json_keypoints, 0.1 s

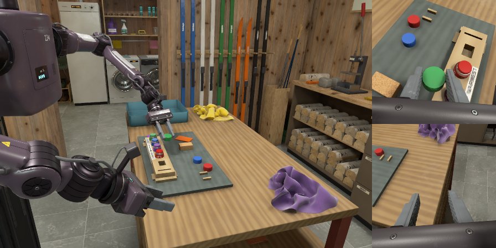R 485 -291 1033, 71 42 -57, 50 -86 -1, 45. L 491 231 969, 39 -62 -69, -84 -54 1, 36. Base. Camera 505 -786 1414, 6 93 -36, 100 -6 1
{"right": {"points": [400.0, -341.3, 1102.2, 468.2, -263.2, 1033.7, 501.2, -319.6, 1033.3]}, "left": {"points": [445.1, 305.0, 1050.8, 467.7, 215.8, 968.8, 515.1, 245.9, 968.4]}, "base": [0.0, 0.0, 0.000]}

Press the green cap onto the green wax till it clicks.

{"right": {"points": [399.6, -341.1, 1102.5, 467.9, -263.0, 1033.9, 500.8, -319.4, 1033.6]}, "left": {"points": [418.2, 314.2, 1050.4, 470.1, 243.3, 968.0, 485.1, 257.2, 968.0]}}
